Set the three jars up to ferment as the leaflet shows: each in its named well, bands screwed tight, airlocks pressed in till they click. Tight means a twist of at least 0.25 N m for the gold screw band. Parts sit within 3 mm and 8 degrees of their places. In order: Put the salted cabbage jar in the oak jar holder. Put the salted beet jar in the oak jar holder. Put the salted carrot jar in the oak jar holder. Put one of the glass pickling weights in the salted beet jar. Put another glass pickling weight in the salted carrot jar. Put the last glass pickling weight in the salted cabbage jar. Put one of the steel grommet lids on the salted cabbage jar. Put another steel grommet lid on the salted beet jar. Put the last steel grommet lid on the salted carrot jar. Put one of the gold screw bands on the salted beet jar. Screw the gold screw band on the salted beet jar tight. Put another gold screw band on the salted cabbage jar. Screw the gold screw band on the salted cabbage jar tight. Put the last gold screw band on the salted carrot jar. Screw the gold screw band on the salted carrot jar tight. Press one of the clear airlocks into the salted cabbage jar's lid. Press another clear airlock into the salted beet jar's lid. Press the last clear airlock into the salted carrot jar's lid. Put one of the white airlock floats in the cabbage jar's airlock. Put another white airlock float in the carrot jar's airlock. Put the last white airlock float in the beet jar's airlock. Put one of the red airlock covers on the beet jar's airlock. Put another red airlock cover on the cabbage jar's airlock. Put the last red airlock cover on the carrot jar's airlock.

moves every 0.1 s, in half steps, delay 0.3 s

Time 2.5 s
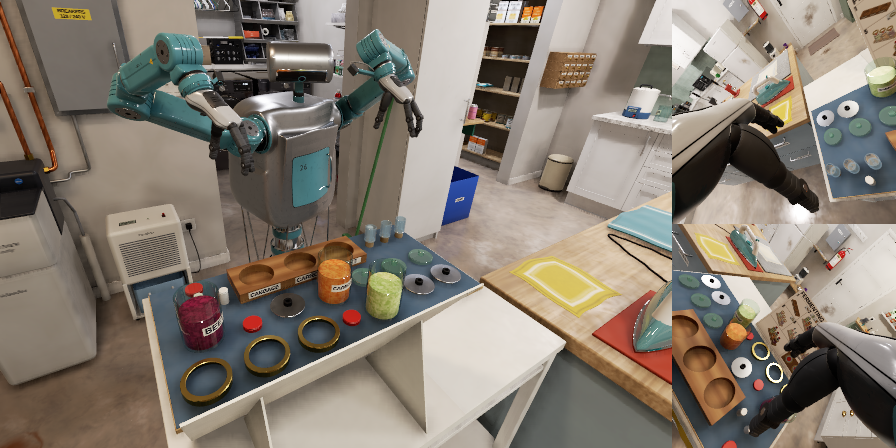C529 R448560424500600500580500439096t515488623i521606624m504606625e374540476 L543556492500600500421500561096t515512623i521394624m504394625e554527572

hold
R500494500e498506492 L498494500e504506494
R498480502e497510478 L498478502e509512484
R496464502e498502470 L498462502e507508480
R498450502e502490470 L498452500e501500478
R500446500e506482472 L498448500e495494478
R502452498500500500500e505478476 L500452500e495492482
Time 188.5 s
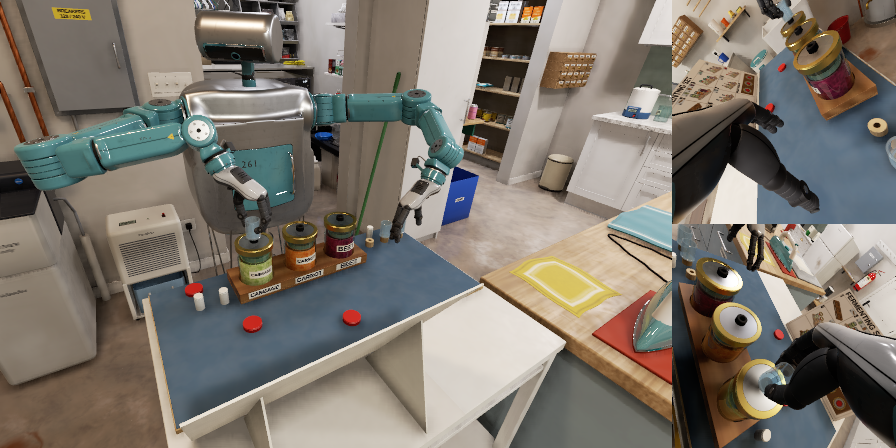C529 R457598423500600500591500459025t516526624i521566625m504566625e365560412 L553613453499600500569501573096t515513623i521394624m504393625e565549537

R498522500
hold
hold
hold
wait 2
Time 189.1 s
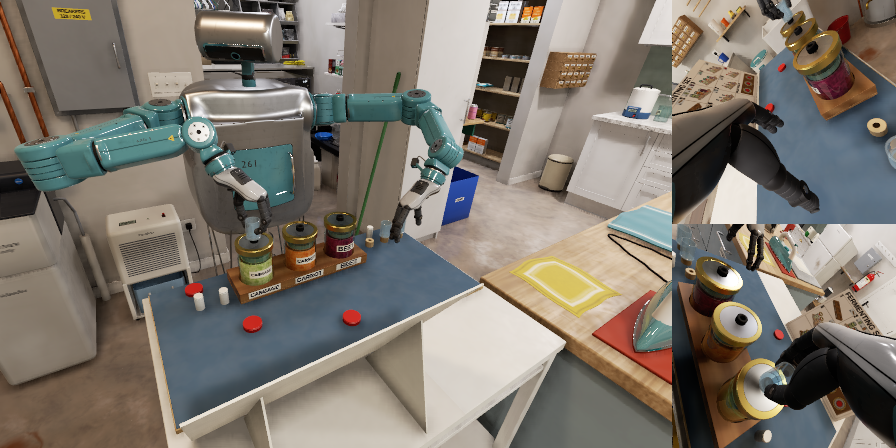C529 R457598423501600499591499459025t516526624i521566625m503565624e365561412 L553613453499600500569501573096t515513623i521394624m504393625e565549537

R500508500
R500498500
R500496500
R500496500
R500496500
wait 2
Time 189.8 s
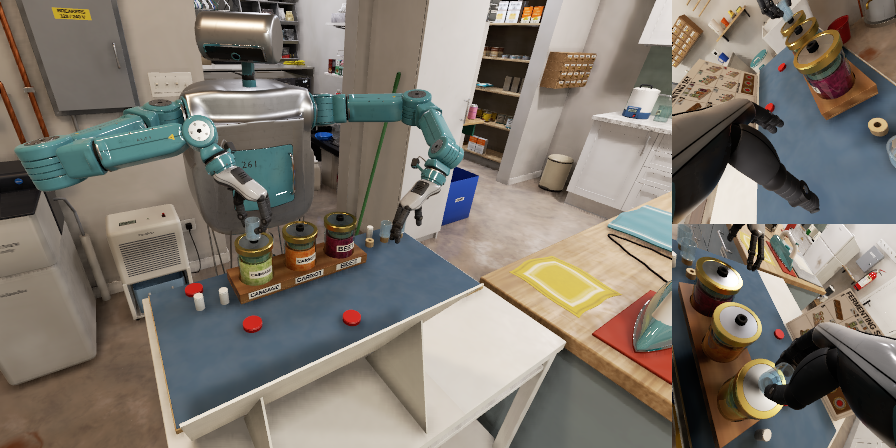C529 R457597423499600500591501459025t516526624i521566625m503566625e366560412 L553613452499600500569501573096t515513623i521394624m504393625e565549537

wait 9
R500496500t501517495i500489497m501495498 L501492512500486500500t500490501i500509501m500506500
Rt500502500i500499500m500499500 L502486530500470500500t500484501i500515501m500512500
R500494500t500499500i500501500m500501500 L505482558500462500500t500484501i500514501m500513501
R500492500t500499500i500502500m500502500 L505486582500460500500t500487500i500512500m500513500
R500484502t500499500i500502500m500502500 L505492592500460500500t499487500i500512500m500512500
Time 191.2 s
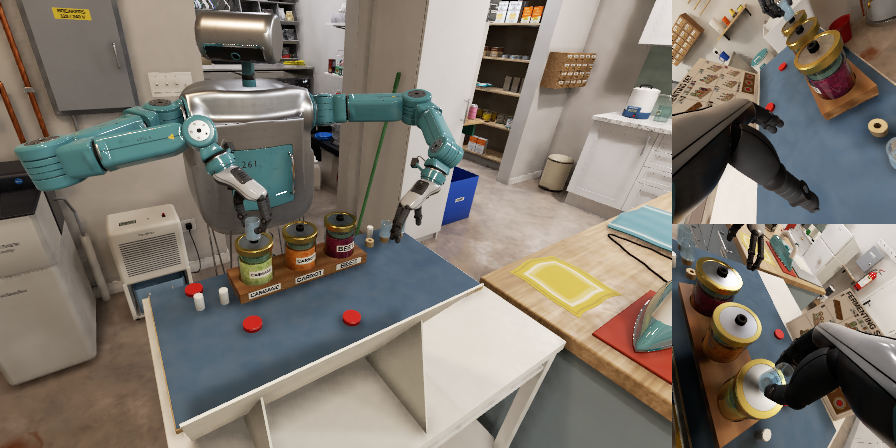C529 R457597423500600500591501459026t517525624i521566625m504566625e366560412 L553612454500600500564500577094t516507624i521400625m504397625e566548542

R500476502t500498500i500502500m500503500 L503500592500464502500t499494500i500511500m500512500
R500464500t499493500i500507500m500507500 L503508584500466502500t500494500i500505500m500510500
R494458492i500508500m500508500 L504518574502468500500t500496500i500503500m500505500
R478478465 L504526560502470500500t500497500i500503500m500501500
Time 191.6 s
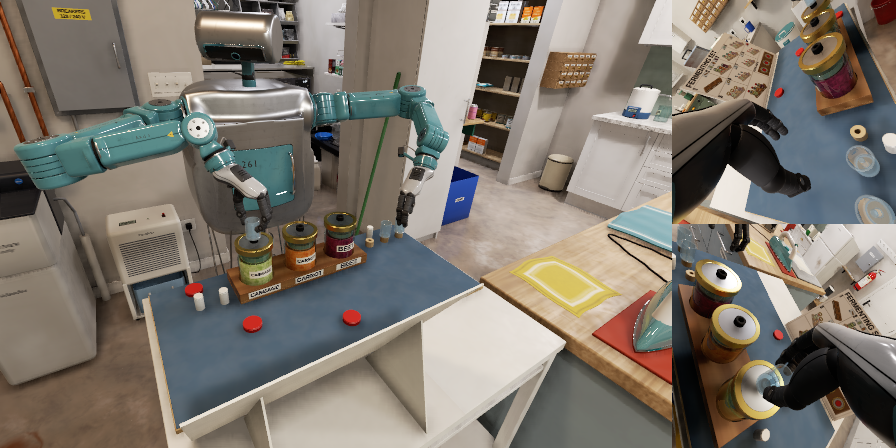C529 R457595423500600500591500459030t517523625i521569626m504568625e366559412 L554610469500600499542501591063t515492624i521415625m504411625e565549560

R460508434 L503530546502474500500t501485498i500512498m500504499
R449528417 L500534530502476500500t500499500i500502500m500501500
R449536415e436510528 L499532516500480500500i500497500m500501500
R451542419m501501500e446508527 L500520506500488500500
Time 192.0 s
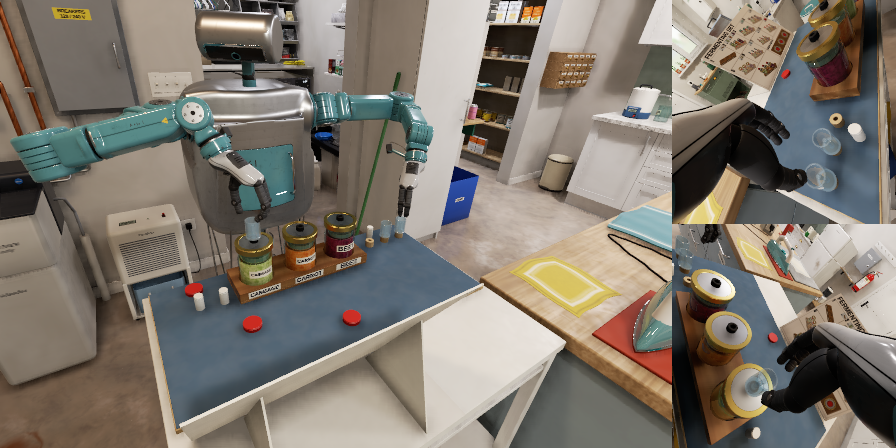C529 R455588420499600500591501459044t516517625i521576626m504576625e364556412 L555613485500600499519501598050t515486624i521421625m504420625e558557579

R451544419e459510524 L500508502
R453546421e467512520
R453546421t500501500e475512517
R452550423e481510513
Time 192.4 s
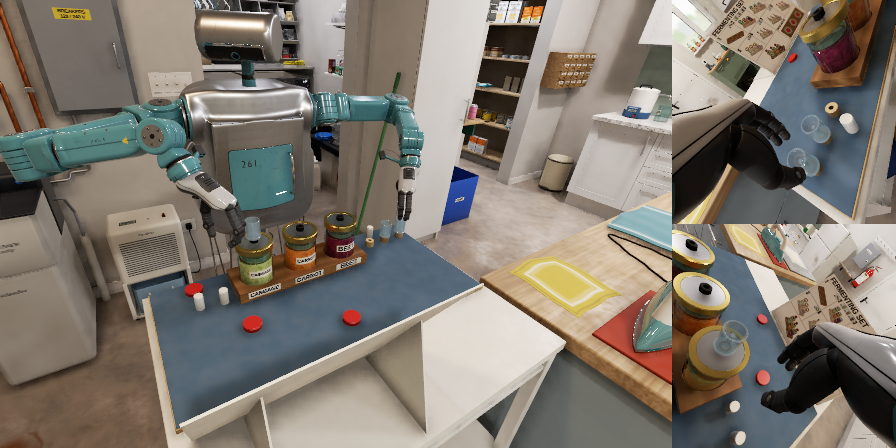C529 R444596403500600501591501459046t516516625i521577626m504577625e351559418 L555619489500600499505501600046t515483624i521423625m504422625e556559584

R454550427
R465544444498502500500
R478534463
R489520483
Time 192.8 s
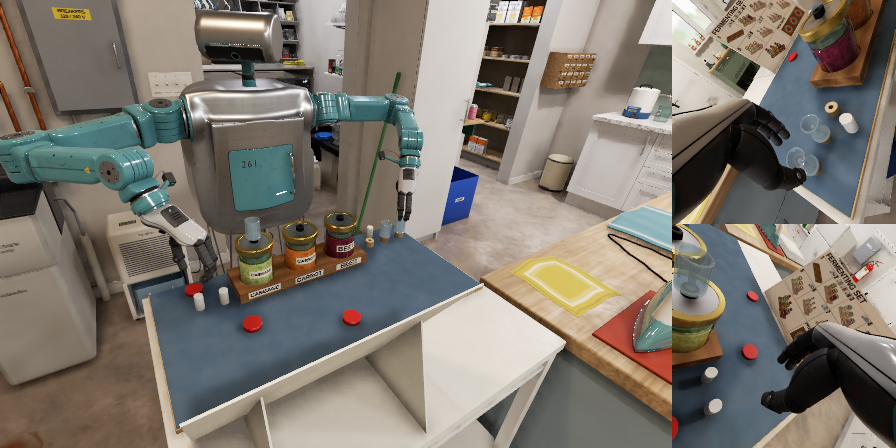C529 R434606386500600501591501459046t515516625i521577626m504578625e345561422 L555619489500600500505500600047t515484624i521422625m504422625e556560584

hold
R500500500
hold
hold
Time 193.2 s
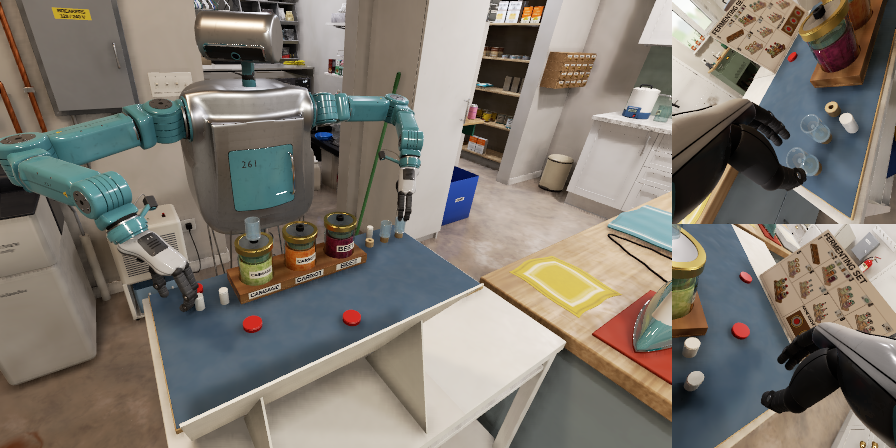C529 R429613378500600500591500458046t516516625i521577626m504578625e344563422 L555619489500600500505500600047t515484624i521422625m504422625e556560584

hold
L502514500
L502526502
L502530502
L500530500
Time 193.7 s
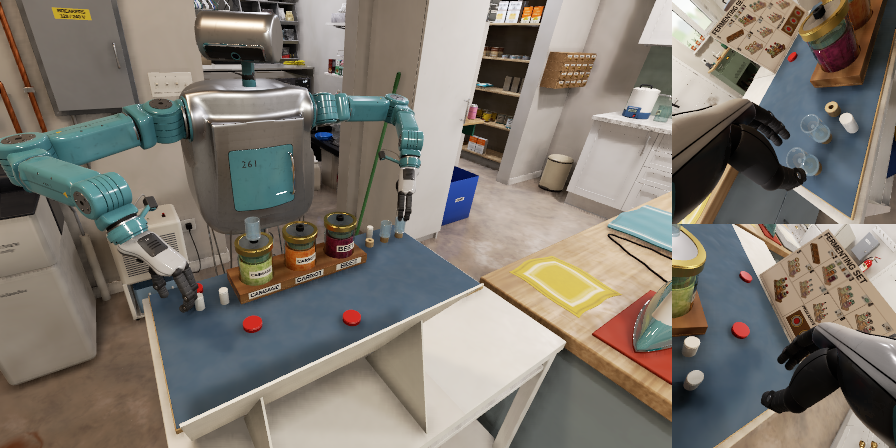C529 R428613378500600500591500458046t516516625i521577626m504578625e344563422 L555619489500600500505500600047t515484624i521422625m504422625e556560584

L500526500
L500520500
hold
L500504500
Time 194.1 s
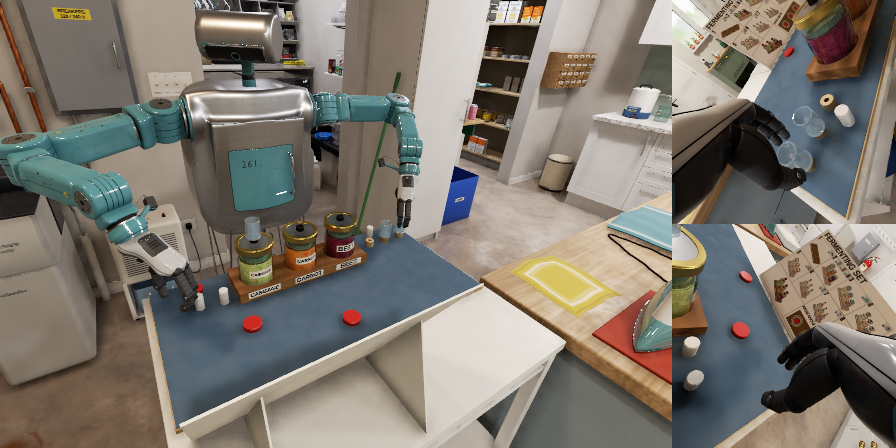C529 R429613378500600500591500458046t516516625i521577626m504578625e344563422 L556626489500600500505500600047t515484624i521422625m504422625e557559583

hold
hold
hold
Lt500494500i500505500m500505500
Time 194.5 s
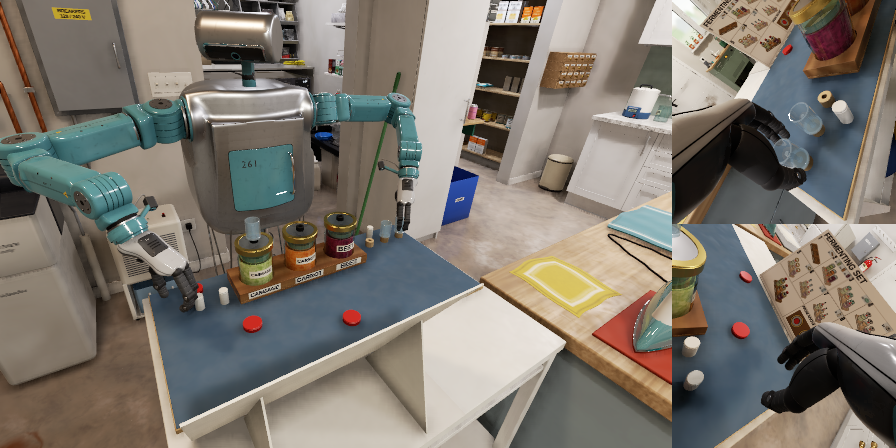C529 R429613378500600500591500458046t516516625i521577626m504578625e344563422 L556628489500600500505500600047t515484624i521422625m504422625e557559582

Lt500489500i500511500m500511500
Lt500488500i500511500m500512500
Lt500489500i500511500m500512500
Lt500499500i500501500m500499500
Lt501493498i500503499m500500499
Lt502485495i500507497m501502497
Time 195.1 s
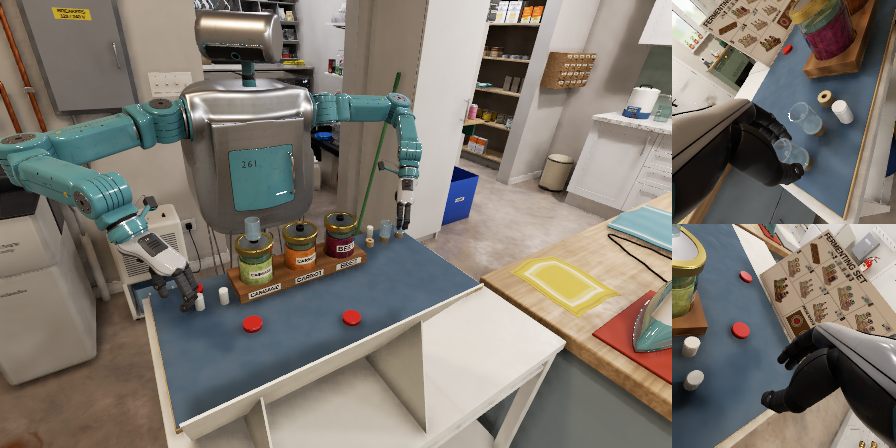C529 R429613378500600500591500458046t516516625i521577626m504578625e344563422 L556628489500600500505500600030t515476624i521431625m504431625e557559582

Lt502483495i500510497m501505498
L500492500t501483495i500513497m500507498
L500480500t501484496
L496458496
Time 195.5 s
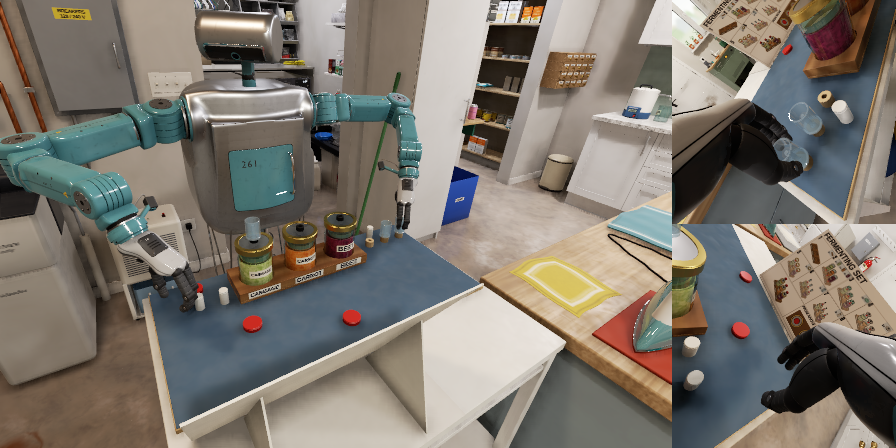C529 R429613378500600500591500458046t516516625i521577626m504578625e344563422 L556628489500600500505500600027t515474624i521431625m504431625e557559583

L488432491
L479420485500498500500
L467424476
L462440472502498500500
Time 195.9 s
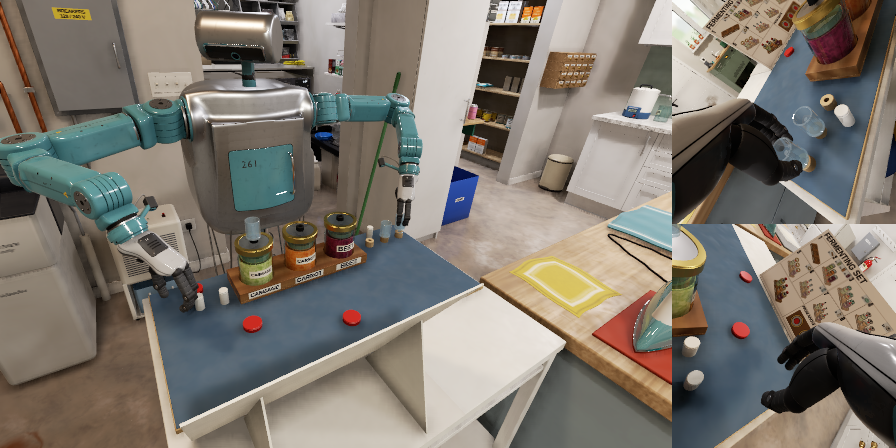C529 R429613378500600500591500458046t516516625i521577626m504578625e344563422 L555623489500600499505501600026t515474624i522432625m504432625e556559583

L463458474
L462466472500498500500
L452462463
L437458452500498502500
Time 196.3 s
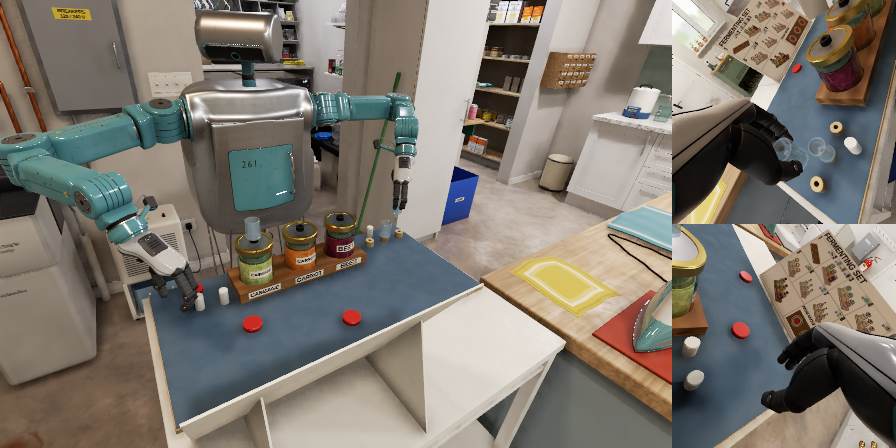C529 R429613378500600500591500458046t516516625i521577626m504578625e344563422 L548607484500600500503500600026t515474624i522433625m504432625e559556579

L423456443
L416458437500498500500
L414464437e512442391
L412470435498496500500e501440384
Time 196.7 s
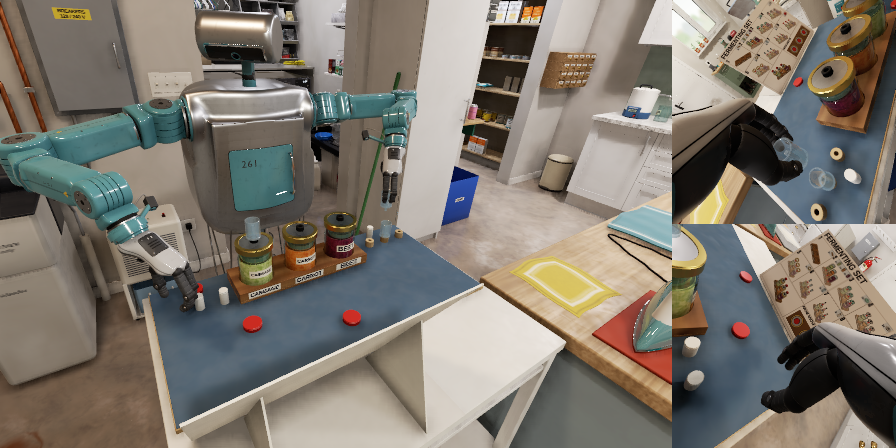C529 R429613378500600500591500458046t516516625i521577626m504578625e344563422 L539599477499600500502500600026t515474624i522433625m504432625e562551571

L412476435e489442381
L421486443500496502500e482462391
L442498457e481478417
L465506476498498500500
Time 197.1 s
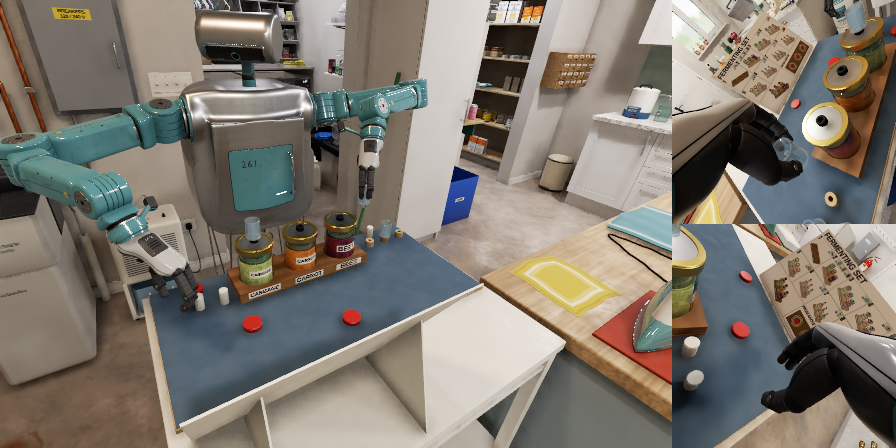C529 R429613378499600500591500458046t516516625i521577626m504578625e344563422 L518591462500600500500500600026t515474624i522433625m504432625e563536541

L487504489498498500500
hold
hold
hold
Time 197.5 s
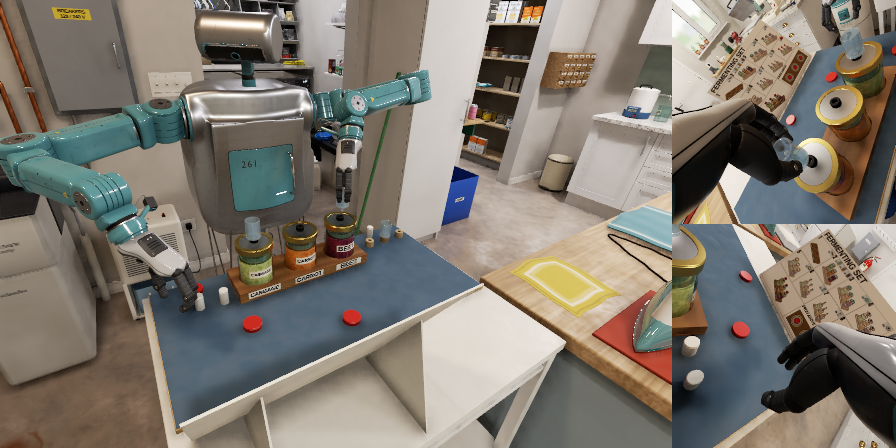C529 R428613378500600500591500458046t516516625i521577626m504578625e344563422 L507591455500600500498500600026t515474624i522433625m504432625e561533529

L498506500t502475492i498516495m501508498
L498512500t502472490i498518494m501509497
L498514500t503471490i499520494m501510497
L500514500
